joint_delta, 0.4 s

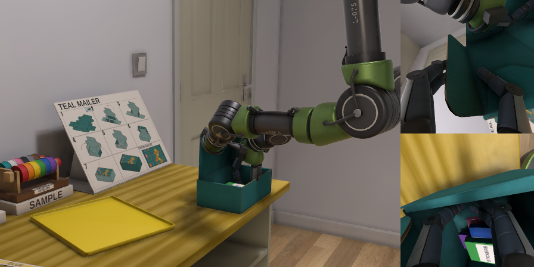R joints -40 13 61 -48 -32 -125, 542 74 21, 27 -1 -96, -93 -25 -26, 4, tips 0 -11 146, 12 11 147, -12 9 146. L joints 17 -18 104 41 -45 -89, 519 178 207, 76 -64 -2, 29 38 -88, 41, tips 0 26 144, 12 -32 146, -12 -30 146. Torso joints 801. Base. Camera -614 987 478, 82 -54 -20, -55 -84 1

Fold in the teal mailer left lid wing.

R498506471478506526520t500499500i500510504m500529508 L478490461529643340484t500495500i500512499m500509499 T499 B500500500
